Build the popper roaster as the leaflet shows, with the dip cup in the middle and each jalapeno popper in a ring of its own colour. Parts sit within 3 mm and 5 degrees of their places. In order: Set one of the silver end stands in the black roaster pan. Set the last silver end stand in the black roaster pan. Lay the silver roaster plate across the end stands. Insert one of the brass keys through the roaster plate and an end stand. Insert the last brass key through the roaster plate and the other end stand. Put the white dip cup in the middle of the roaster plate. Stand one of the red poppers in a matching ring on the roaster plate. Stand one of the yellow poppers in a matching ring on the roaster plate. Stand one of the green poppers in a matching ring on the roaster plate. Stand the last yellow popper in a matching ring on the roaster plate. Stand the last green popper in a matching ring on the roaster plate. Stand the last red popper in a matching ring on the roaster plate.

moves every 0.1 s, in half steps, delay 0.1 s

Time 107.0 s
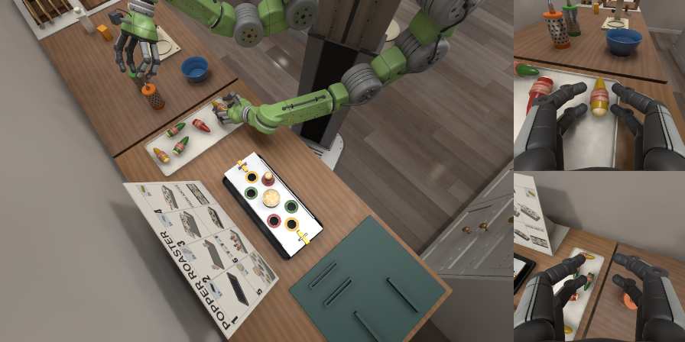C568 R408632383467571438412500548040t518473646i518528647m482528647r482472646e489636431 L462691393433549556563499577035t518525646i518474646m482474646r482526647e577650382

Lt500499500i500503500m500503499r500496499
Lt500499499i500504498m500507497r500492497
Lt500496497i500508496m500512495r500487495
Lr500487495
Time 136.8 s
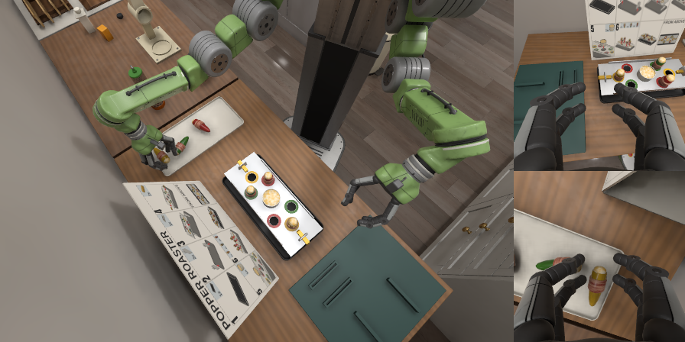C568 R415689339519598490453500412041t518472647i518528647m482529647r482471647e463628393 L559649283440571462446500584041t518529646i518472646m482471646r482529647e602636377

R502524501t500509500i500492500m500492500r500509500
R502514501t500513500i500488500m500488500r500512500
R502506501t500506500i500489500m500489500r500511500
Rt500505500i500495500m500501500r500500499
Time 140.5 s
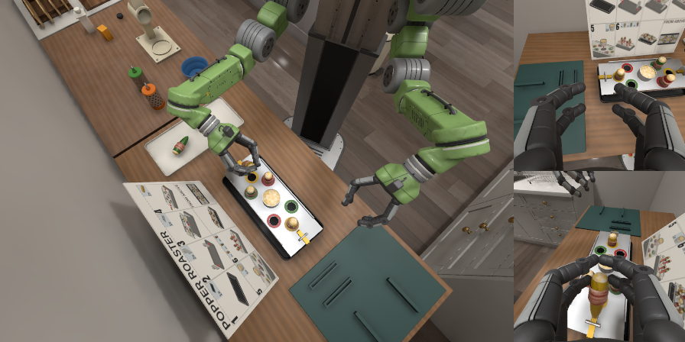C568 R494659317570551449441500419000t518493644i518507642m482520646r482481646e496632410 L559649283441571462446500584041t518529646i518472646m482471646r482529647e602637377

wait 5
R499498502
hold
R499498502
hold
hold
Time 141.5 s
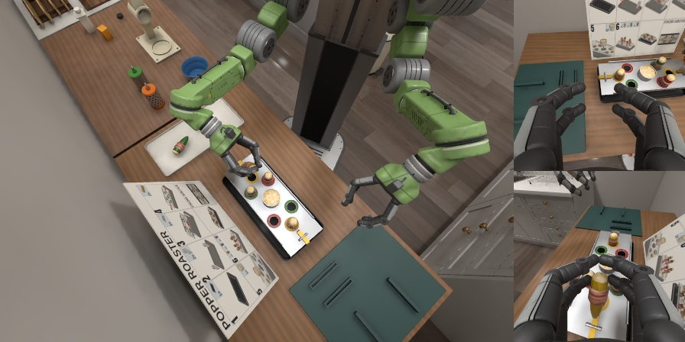C568 R494660317570550449441500419000t518493644i518507642m482520646r482481646e496633410 L559649283441571462446500584041t518529646i518472646m482471646r482529647e602637377

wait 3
R508508494
R516518484
R522524478
R522526476
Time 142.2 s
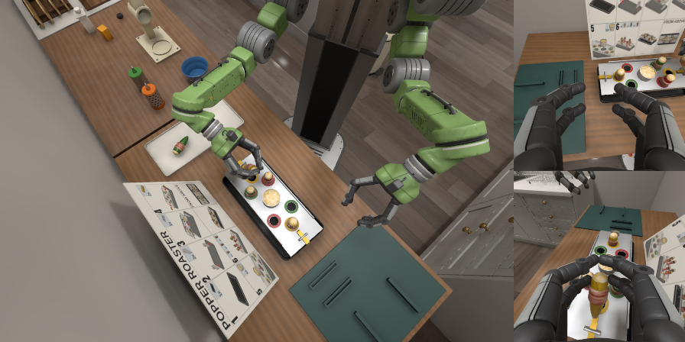C568 R496662315570550449441500419000t518493644i518507642m482520646r482481646e497634409 L559649283441571462446500584041t518529646i518472646m482471646r482529647e602637377

R519528481
R514528488
R502524501
R492522512
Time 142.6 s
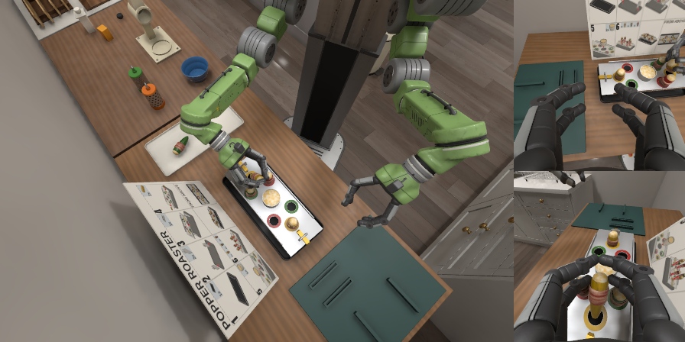C568 R500668310570550450442500419000t518493644i518507642m482520646r482481646e497636407 L559649283441571462446500584041t518529646i518472646m482471646r482529647e602637377

R491520516
R491516514
R489512515
R486508517
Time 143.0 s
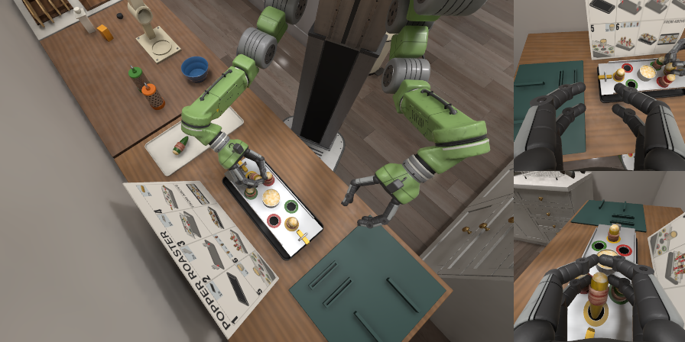C568 R498672312570550449441499419000t518493644i518507642m482519646r482481646e497637408 L559649283440571462446500584041t518529646i518472646m482471646r482529647e602636377

R487504515501500498500
R486500517
R485498520
R488496519
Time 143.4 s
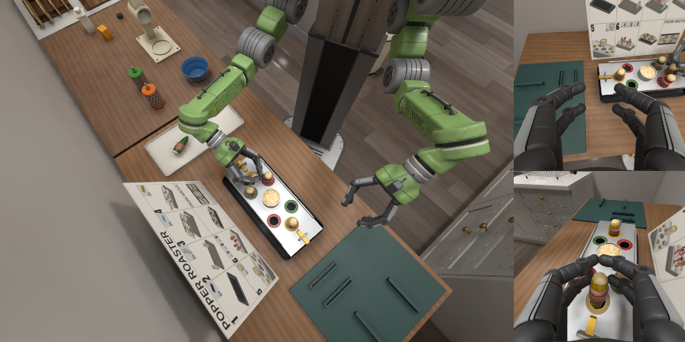C568 R495673315570550449441500419000t518493644i518507642m482519646r482481647e496638410 L559649283441571462446500584041t518529646i518472646m482471646r482529647e602637377

R490500518
R491506514
R495510509
R499512504
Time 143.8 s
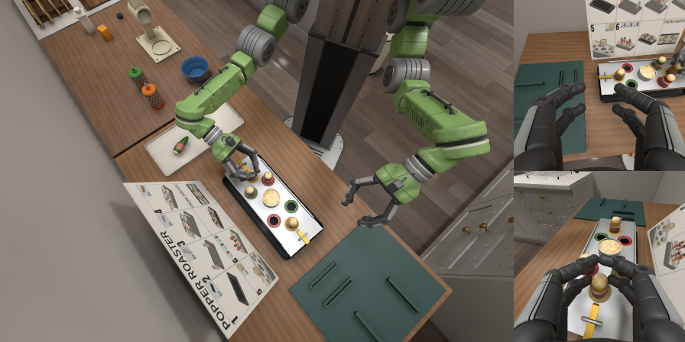C568 R492674319570549449441499419000t518493644i518507642m482519646r482481646e496638411 L559649283440571462446500584041t518529646i518472646m482471646r482529647e602637377

hold
hold
hold
hold
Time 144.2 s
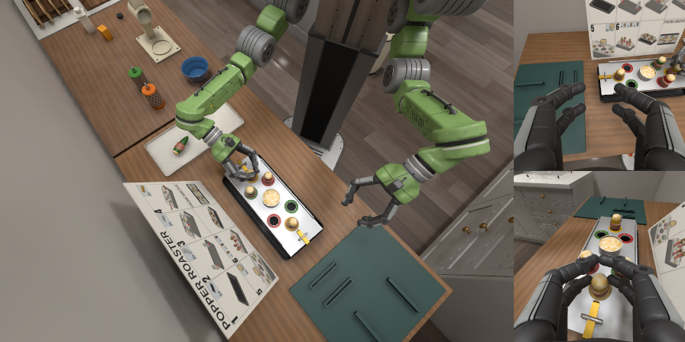C568 R492675319570549449441500419000t518493644i518507642m482519646r482481646e496638411 L559649283440571462446500584041t518529646i518472646m482471646r482529647e602637377

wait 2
Rt500499500i500500501m500488496r500512496
Rt500491501i500509502m500496498r500504498
Rt500482503i500518504m500506500r500494500
Rt500481502i500520503m500509500r500491500
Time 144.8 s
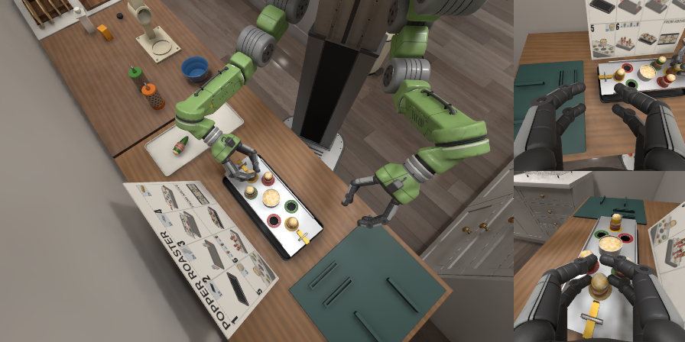C568 R492675319570550449441500419007t518488644i518511644m482520646r482480646e496638411 L559649283441571462446500584041t518529646i518472646m482471646r482529647e602637377

Rt500487502m500510501r500490500
Rm500506500r500494500
Rm500502500r500498500
hold
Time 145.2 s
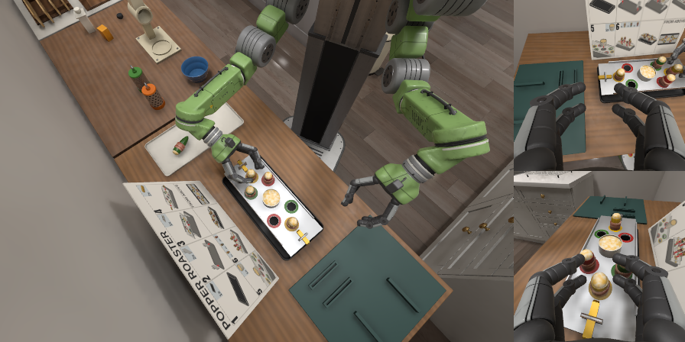C568 R492675319570550449441500419040t518472647i518527646m482529647r482471646e496638411 L559649283441571462446500584041t518529646i518472646m482471646r482529647e602637377

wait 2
R499478504502502501500
R492458504504506501500
R475464511510514503500
R458478518517524505500
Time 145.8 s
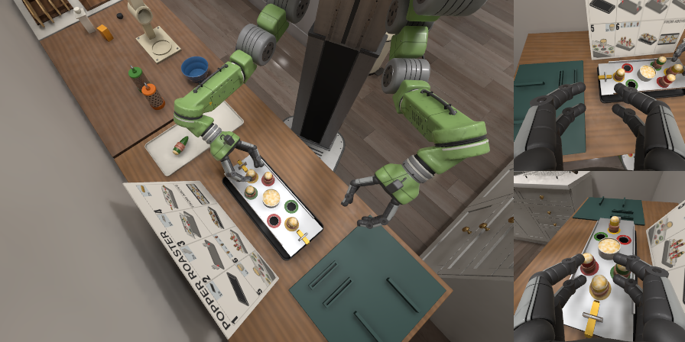C568 R491671319569551448440501420041t518471647i518528646m482529646r482471646e496637412 L559649283441571462446500584041t518529646i518472646m482471646r482529647e602637377

R451488522521528507500
R449494521521528507500
R450496520521530507500e501500511
R450498520523530507500e500510506 Le499502497
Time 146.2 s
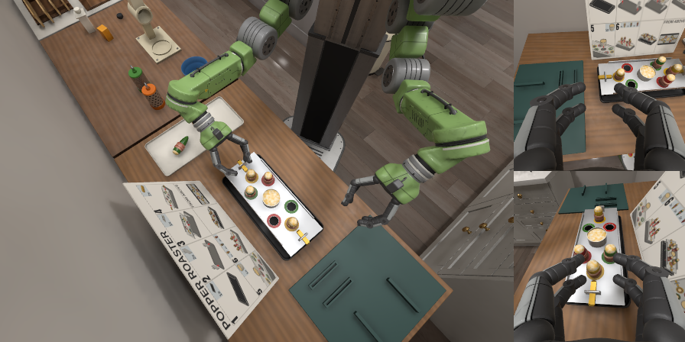C568 R481668323556561444425508434041t518471647i518528646m482529646r482471646e497634415 L559649283440571462446500584041t518529646i518472646m482471646r482529647e602637377

R450498520523530507500e497502503
R450496520523530507500e497492501
R451498522523528507500e494500498 Le500496500
R450498520521528507500e493502496
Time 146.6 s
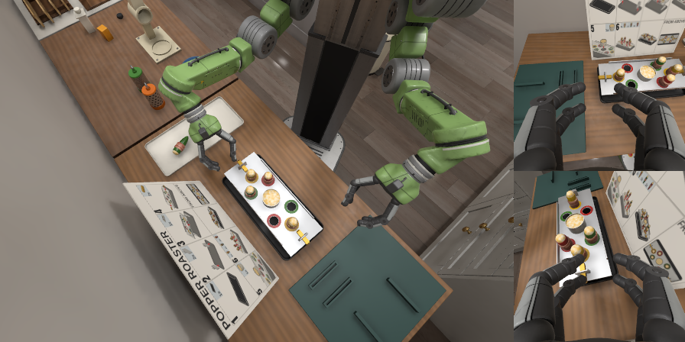C568 R469668327540573445412514455041t518471647i518528646m482529646r482471646e497634417 L559649283441571462446500584041t518529646i518472646m482471646r482529647e602636377

R450496520520530509500e494494494
R450496520522530509500e492488491
R450498518523530507500e487488488
R450498518523530507500
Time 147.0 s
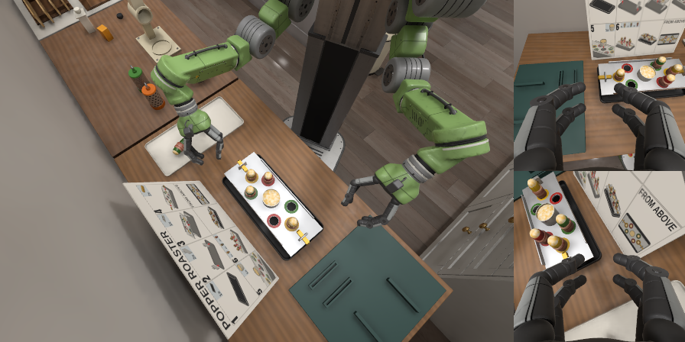C568 R457668331524584451403514479041t518471647i518528646m482529646r482471646e495633415 L559649283441571462446500584041t518529646i518472646m482471646r482529647e602636377

R450498520523530507500
R450498520523530507500
R450498518522528509500
R448500517522528509500
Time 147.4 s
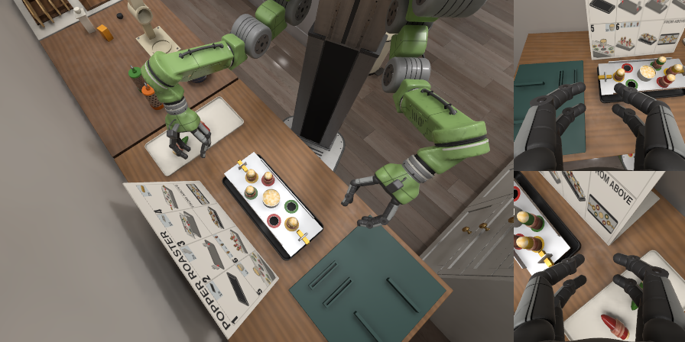C568 R445668336510592462401512504041t518471647i518528646m482529646r482471646e492630412 L559649283441571462446500584041t518529646i518472646m482471646r482529647e602636377

R448508519521530507500
R443518520522530505500
R440536523522530503500
R438548522521530500500
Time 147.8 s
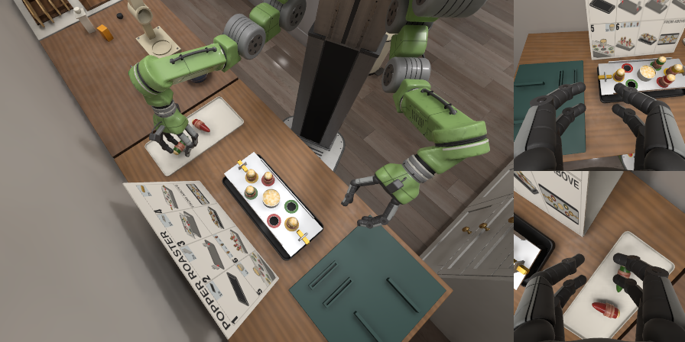C568 R433671340499597478404505527041t518471647i518528646m482529646r482471646e487626407 L559649283441571462446500584041t518529646i518472646m482471646r482529647e602636377

R446554518517526499500
R455552515513520500500
R471540512508512501500
R485524508504506499500
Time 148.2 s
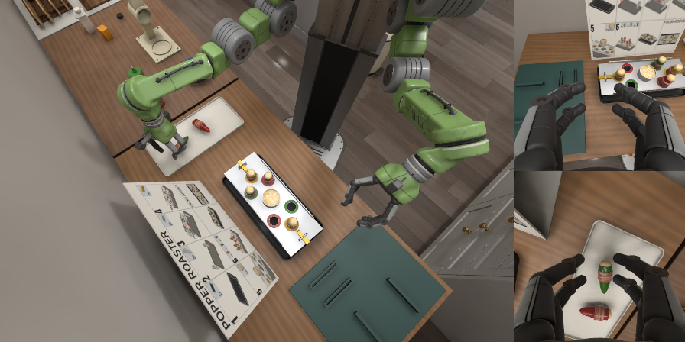C568 R420682344497600492411501545041t518471647i518528646m482529646r482471646e479626402 L559649283441571462446500584041t518529646i518472646m482471646r482529647e602636377

R496510505
hold
hold
hold
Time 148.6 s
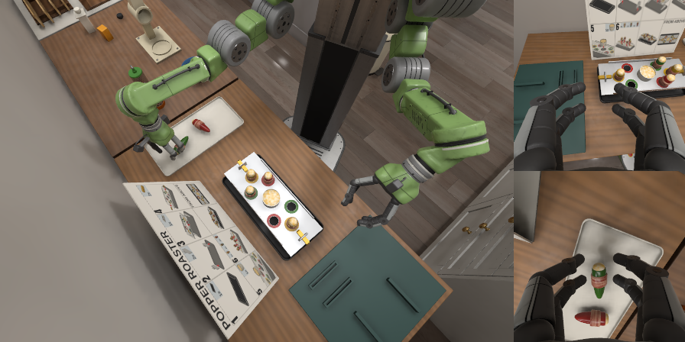C568 R418686345497600494412500548041t518471647i518528646m482529646r482471646e477626401 L559649283441571462446500584041t518529646i518472646m482471646r482529647e602636377

hold
hold
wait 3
R501512503499502502500
R503526503
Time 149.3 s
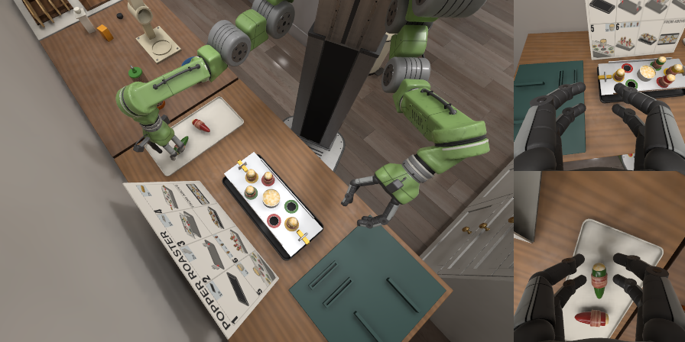C568 R418686345497600494412500548041t518471647i518528646m482529646r482471646e477626401 L559649283441571462446500584041t518529646i518472646m482471646r482529647e602636377

R505534504500502500500
R504532501t500504499i500498500m500498500r500503500
R503526503t500509499i500492500m500492500r500508500
R501516503t500512500i500488500m500489500r500512500
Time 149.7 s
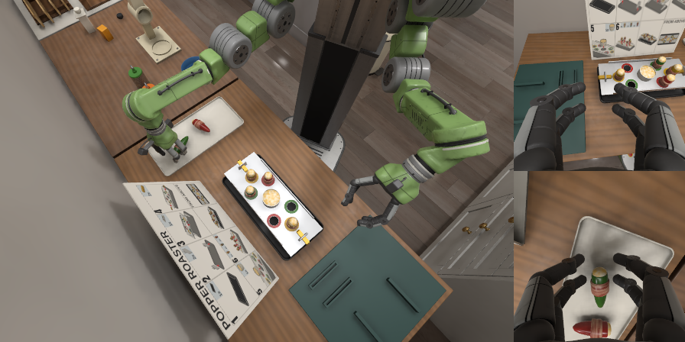C568 R419693345497600494413500549040t518472647i518528646m482529646r482472646e478629401 L559649283441571462446500584041t518529646i518472646m482471646r482529647e602636377

R501508503t500510500i500489500m500489500r500512500
Rt500501499i500497499m500497499r500503499
R502500501t500501498i500495497m500493497r500507497
Rt500504497i500492496m500488495r500512495
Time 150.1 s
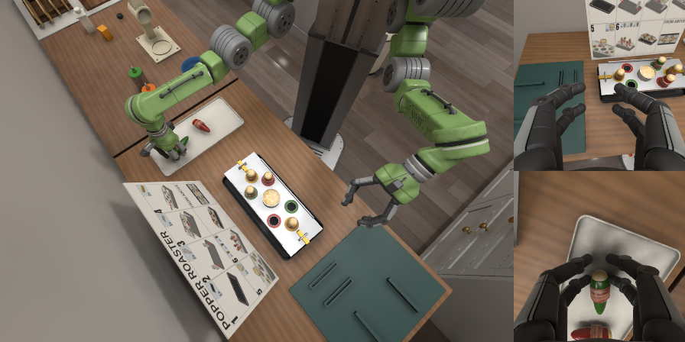C568 R418695345497600494413500549018t518483646i518517646m482521647r482479647e478630401 L559649283441571462446500584041t518529646i518472646m482471646r482529647e602636377

Ri500492497
hold
hold
hold
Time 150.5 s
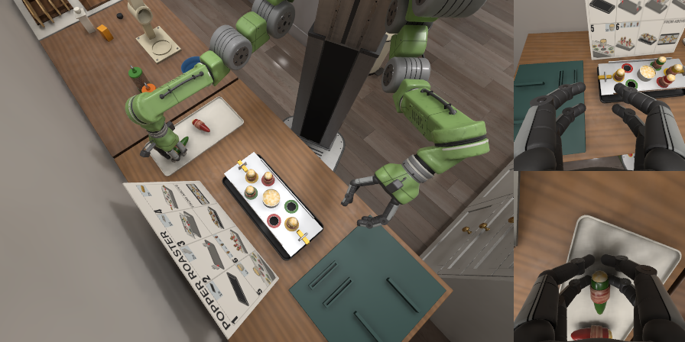C568 R418695345497600494413500549008t518487643i518510643m482520646r482480646e478630401 L559649283441571462446500584041t518529646i518472646m482471646r482529647e602636377

R501478503
R501456503
R502440501e500482500
R504432501e499482497
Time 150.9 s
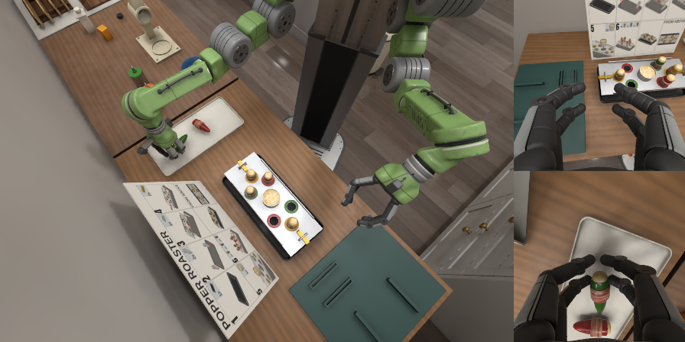C568 R418689345496600494413500549006t518487643i518509643m482520646r482481646e478628401 L559649283441571462446500584041t518529646i518472646m482471646r482529647e602636377

R509426499497498501500e503474499 Le501500498
R514422494
R526414490495494503500
R539410483491490503500
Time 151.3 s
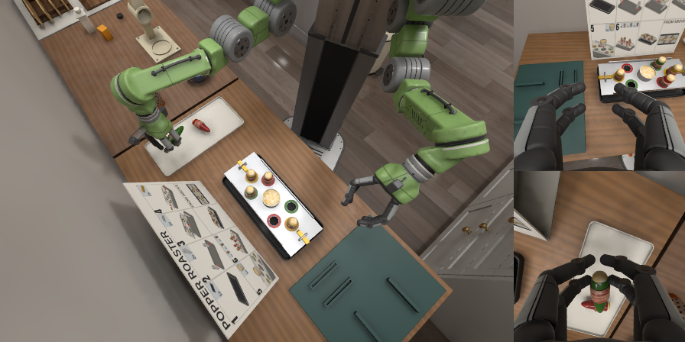C568 R421673344495600492412500548006t518487643i518509643m482520646r482481646e479623402 L559649283441571462446500584041t518529646i518472646m482471646r482529647e602636377

R556416476486486504500
R571430468482484503500e532502506 Le501498498
R582454461479480502500
R592478456477478499500
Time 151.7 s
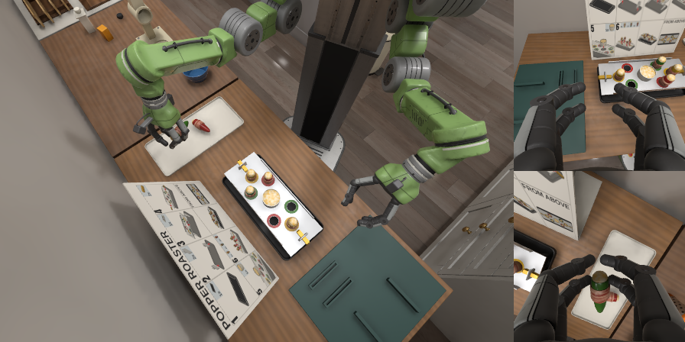C568 R431657339493598482408501540006t518487643i518509642m482520646r482481646e486620404 L559649283441571462446500584041t518529646i518472646m482471646r482529647e602636377

R594492455475478498500
R596500455473476500500
R597502453473476500500
R596500455473476498500
